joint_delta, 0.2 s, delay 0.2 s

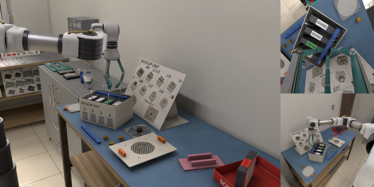R joints 83 33 -84 99 85 -95 37, 593 -113 990, -3 -2 -100, 88 47 -4, 28, tips 0 -22 199, 16 12 199, -16 12 198. Torso joints 423. Base. Camera -37 -1368 1463, 51 79 -35, 84 -54 1

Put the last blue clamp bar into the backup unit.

R523547521566535472556503t500500500i503500500m497500501
